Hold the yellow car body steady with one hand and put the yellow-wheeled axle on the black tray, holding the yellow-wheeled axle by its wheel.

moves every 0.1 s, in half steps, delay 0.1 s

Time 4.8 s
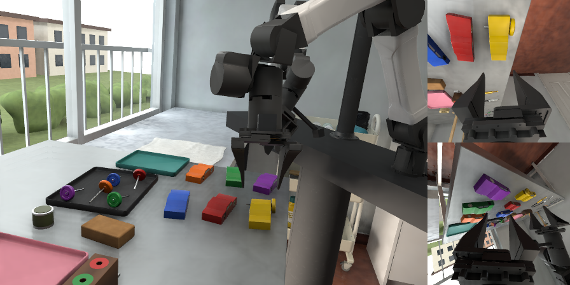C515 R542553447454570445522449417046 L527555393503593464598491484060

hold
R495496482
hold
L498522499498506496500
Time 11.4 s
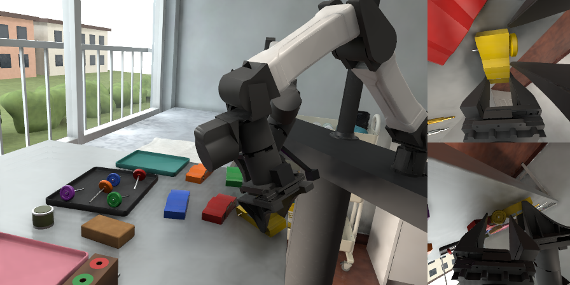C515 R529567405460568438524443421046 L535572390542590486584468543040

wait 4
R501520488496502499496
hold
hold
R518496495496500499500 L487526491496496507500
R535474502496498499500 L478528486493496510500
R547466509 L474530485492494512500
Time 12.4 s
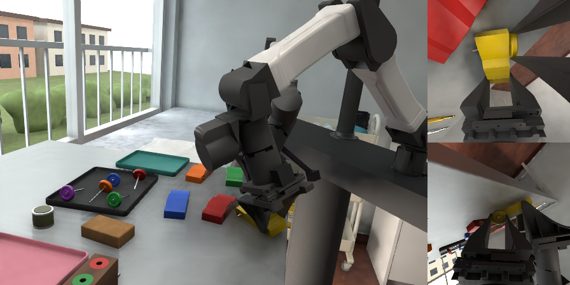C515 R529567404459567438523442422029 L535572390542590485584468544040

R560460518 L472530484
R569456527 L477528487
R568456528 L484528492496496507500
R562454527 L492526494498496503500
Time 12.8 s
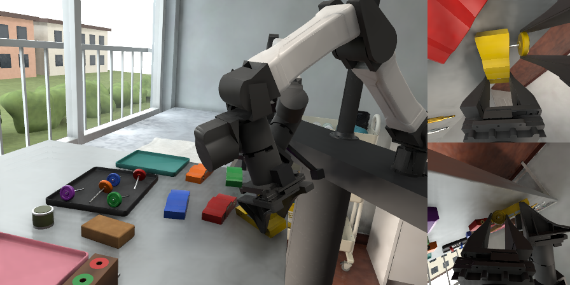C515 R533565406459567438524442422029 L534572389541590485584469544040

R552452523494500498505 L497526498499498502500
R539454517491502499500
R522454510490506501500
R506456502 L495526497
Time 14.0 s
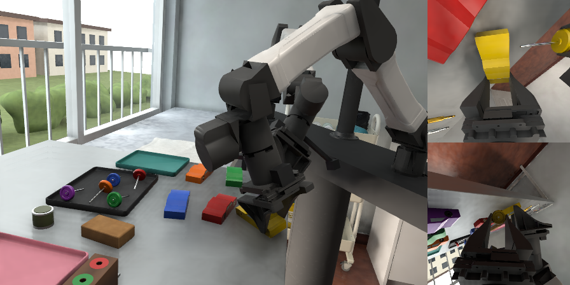C515 R542561412459567439523443421029 L535572390542590485584468544040

R420434555508480513500
R397440557511474517500
R384446552512468522500
R379448542511462527500
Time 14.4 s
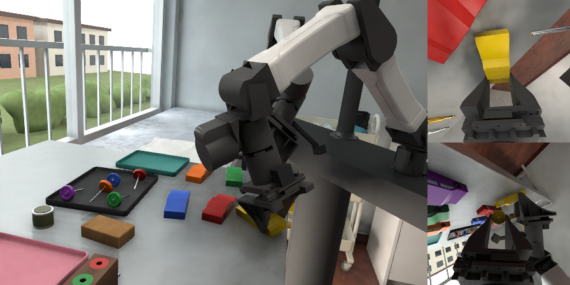C515 R532554418459568439529446421029 L535572390542590485584468544040

R380452536511456531500
R381462534511452534500
R382474532511450534500
R379496530514450533500
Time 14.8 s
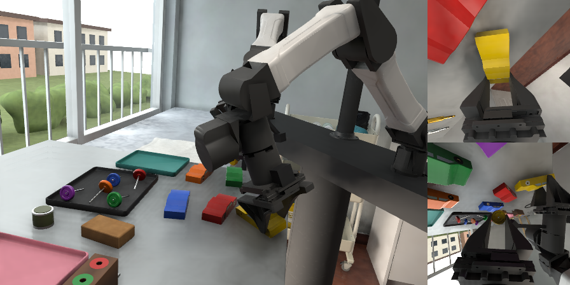C515 R513551425460568439544456422029 L535572390542590485584468544040

R375512525516450534500
R373518521513452535500
R370526519512452537500
R372538523513454535500
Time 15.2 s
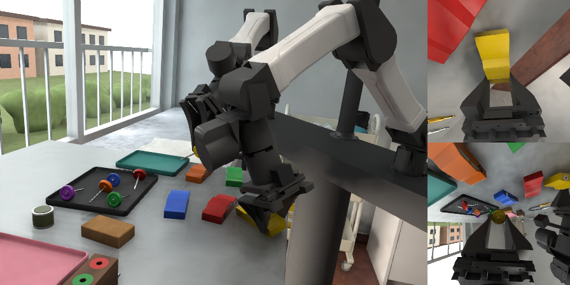C515 R494551431461567437563469429029 L535572390542590485584468544040

R375540525513456535500
R378538525514456533500
R382532522513456535500
R380528518513456535500
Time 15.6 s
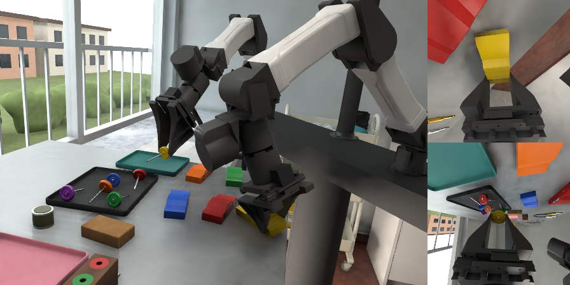C515 R474556437462566435577484438029 L535572390542590485584468544040

R379528516512456537500
R384532512513458535500
R393536513512462532500
R418538511514466526500
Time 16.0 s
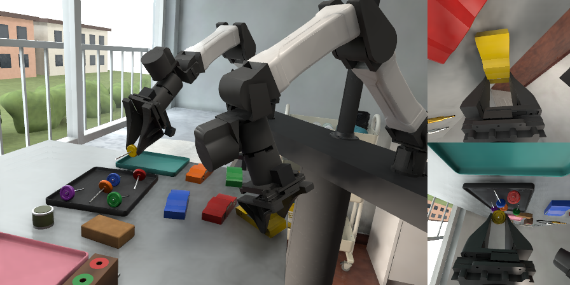C515 R455556439461561431587500451029 L535572390542590485584468544040

R444538508511472519500
R472534506511478512500
hold
hold
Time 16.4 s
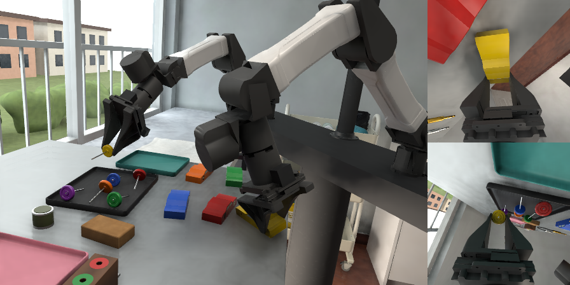C515 R443558440461558429591513461029 L535572390542590485584468544040

hold
R509534489504492498500
R511550483505492496500
R508568477506490499500
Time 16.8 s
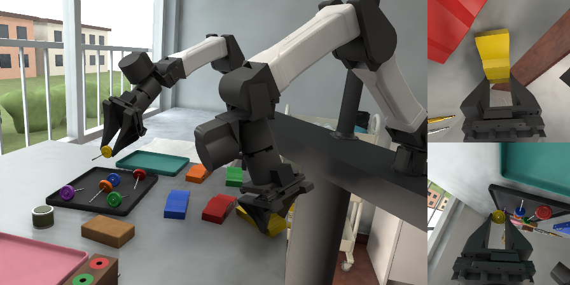C515 R443559440462559429592515464029 L535572390542590485584468544040

R508586477507488500500
R517606489509488497500
R523614501512490493500
R523596506
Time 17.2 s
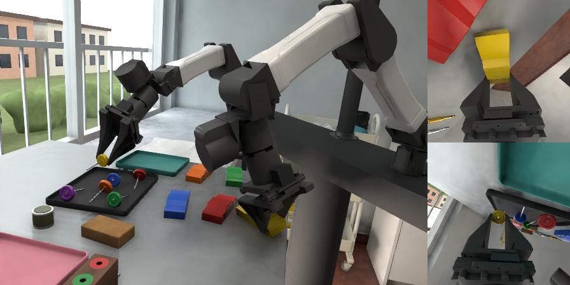C515 R441565437463559428592517466029 L535572390542590485584468544040

R517570504
hold
hold
hold
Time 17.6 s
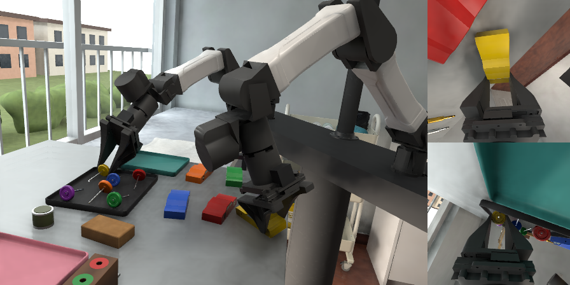C515 R442570437464559428593517467029 L535572390542590485584468544040

hold
R521566509507496493511
hold
hold
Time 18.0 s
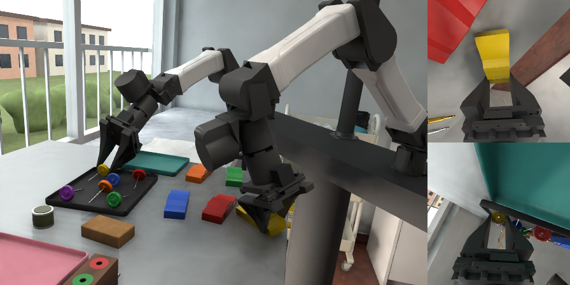C515 R442570437463559428593517467040 L535572390542590485584468544040

hold
R521540509
R516498506506496494500
R512466508505496496500
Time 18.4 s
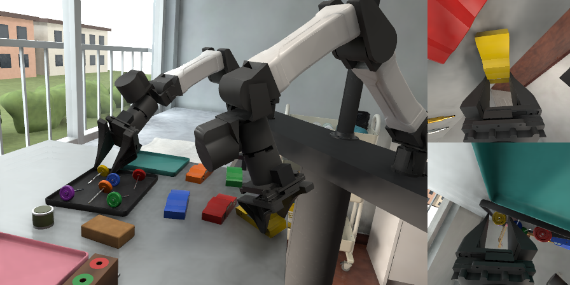C515 R441570437463558427593518467040 L535572390542590485584468544040

R507446514504496498500
R506426521 L500498500499504502500
R508404524 L496492502497512505500
R511386527 L493490503496522509500
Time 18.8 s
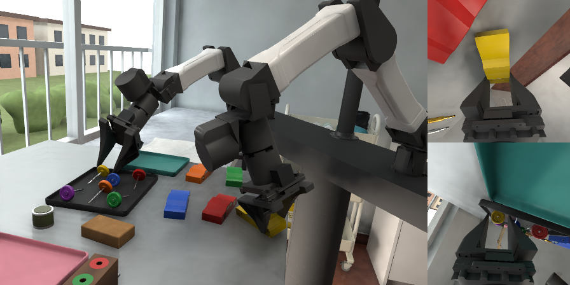C515 R442568439465561429593516468040 L535572390542590485584468543040

R513378530 L492490504496534517500
R513388530495498504500 L486490510497544522500
R511410527 L478492514501552527500
R508438520 L468492515502558530500
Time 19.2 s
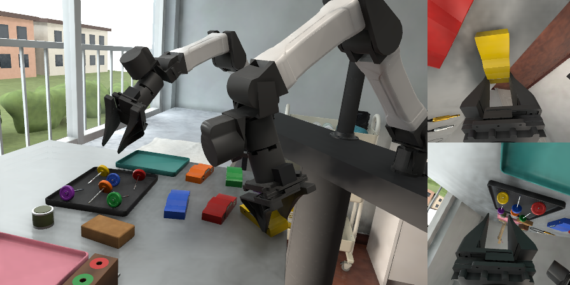C515 R444554442465560428593517468040 L536572391536591481590472533040

L462494511499562533500
L460494507495562533500
L462494503491564532500
R501480506 L460494502488564533500
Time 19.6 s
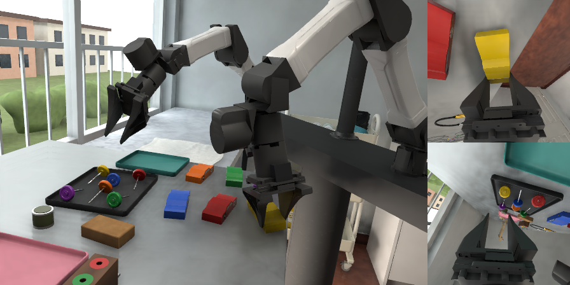C515 R445551444464560428593517468040 L535572393521594474598481510040

L460494507489564531500
L460494507490558529500
L460492507492548526500
L462490506494536523500
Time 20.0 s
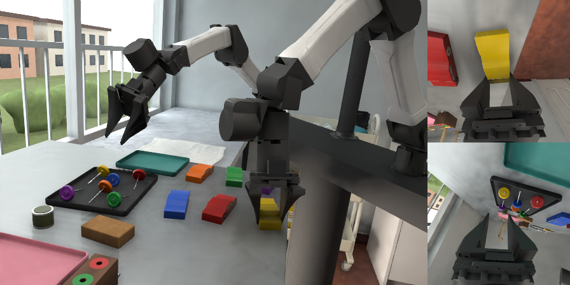C515 R445551444465560428593517468040 L533573394504594467598491485040

L468490505
hold
hold
hold
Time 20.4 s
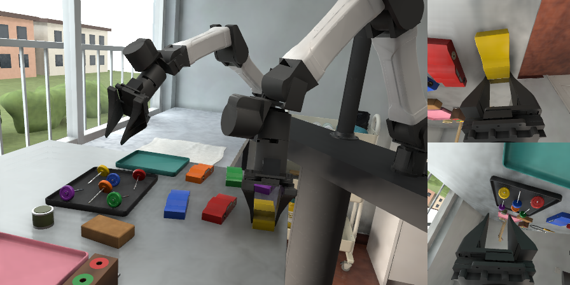C515 R445551444465560428593517468040 L530573394495594465597496475040

L488488507500508507518
hold
hold
hold
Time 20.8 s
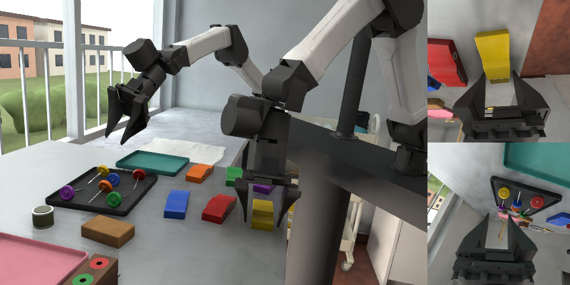C515 R445551444465560428593517468040 L530573394494594465596497474058

L491478506499502504500
L493462507501500503500
L494438508501498503500
L494410508501496503500
L492384509497494505500
L492368512
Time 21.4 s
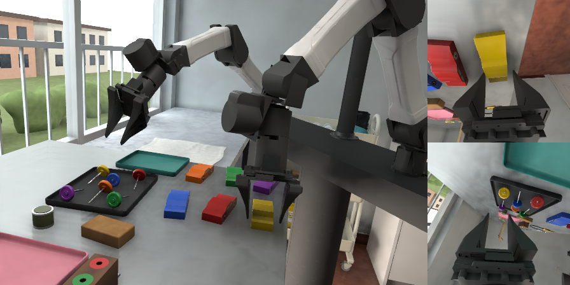C515 R445551444465560428593517468040 L531570395495594466596495474058

L500374514496496502500
L509396516
L514428512
L515456510
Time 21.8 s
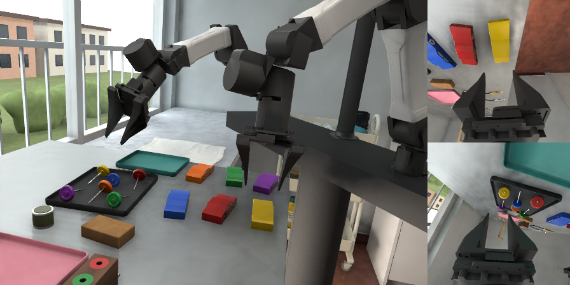C515 R445551444465560428593517468040 L528553396491593465597499475058

hold
hold
hold
hold
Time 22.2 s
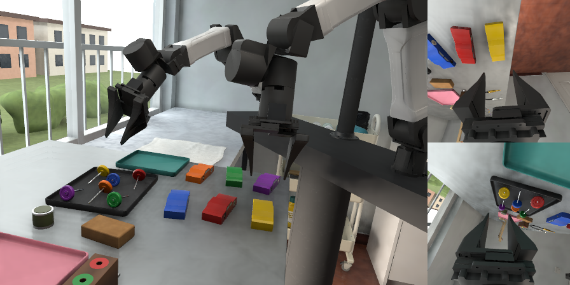C515 R445551444465560428593517468040 L531551397496594466597496475058

L492478497
hold
hold
hold
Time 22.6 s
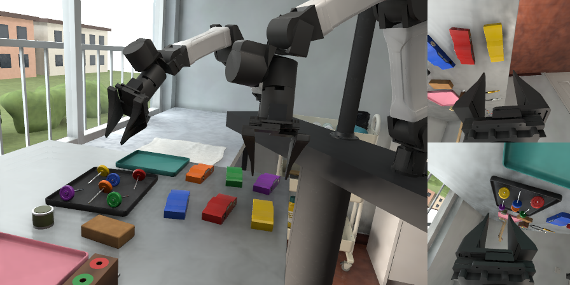C515 R445551444465560428593517468040 L531551397496594466597495475058

hold
hold
hold
hold
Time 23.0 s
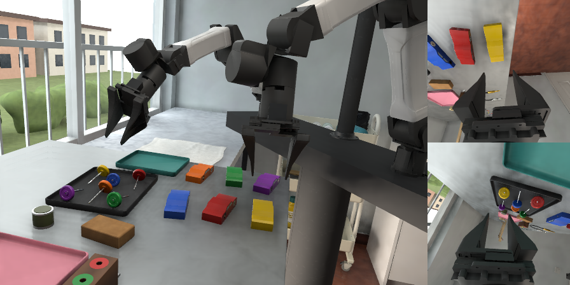C515 R445551444465560428593517468040 L531551397496594466597495475058

done
